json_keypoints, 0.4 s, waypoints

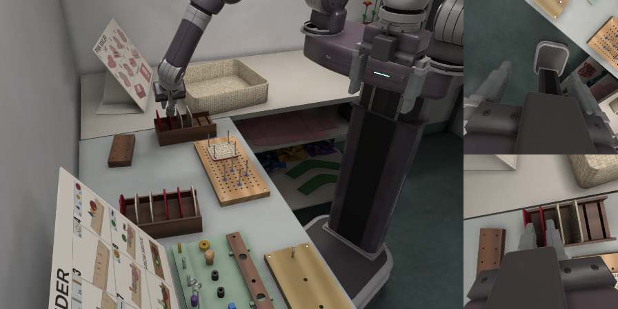R 445 -499 143, -26 -58 -78, -91 41 0, 20. L 429 197 419, 0 0 -100, 0 -100 0, 94. Base. Camera 1049 457 718, -56 -59 -58, -73 68 1
{"right": {"points": [476.2, -429.5, 236.4, 463.6, -506.9, 143.4, 427.0, -490.4, 143.2]}, "left": {"points": [428.9, 196.4, 539.4, 428.9, 139.6, 419.3, 428.9, 253.6, 419.5]}, "base": [0.0, 0.0, 0.000]}

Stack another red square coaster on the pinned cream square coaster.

{"right": {"points": [470.7, -443.1, 190.5, 457.3, -520.9, 98.0, 420.7, -504.3, 98.1]}, "left": {"points": [429.0, 196.2, 539.5, 429.0, 139.3, 419.4, 429.0, 253.3, 419.5]}, "base": [-0.1, 0.0, 0.000]}
